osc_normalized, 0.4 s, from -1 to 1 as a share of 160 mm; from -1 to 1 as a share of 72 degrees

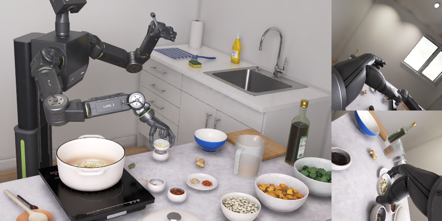R 616 -325 126, 14 -26 -96, 94 35 4, 54, tips 13 8 104, 20 74 105, 6 76 105, -8 35 47, -18 35 43. L 493 102 471, -14 -99 -9, -97 15 -17, 81, tips 13 10 103, 18 -89 104, 3 -89 105, -11 -90 102, -24 -88 86. Camera 948 -1883 881, -19 91 -36, 97 23 7

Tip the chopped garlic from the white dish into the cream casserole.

[-0.336, -0.361, 0.271, 0.076, -0.001, -0.232, 0.02, 0.000, 0.000, 0.000, 0.000, 0.000, 0.000, 0.000, 0.000, 0.000, 0.000, 0.000, 0.000, 0.000, 0.000, 0.000, 0.000, 0.000, 0.000, 0.000, 0.000, 0.000, -1.00, 0.000, 0.000, 0.000, 0.000, 0.000, 0.000, 0.000, 0.000, 0.000, 0.000, 0.000, 0.000, 0.000, 0.000, 0.000]
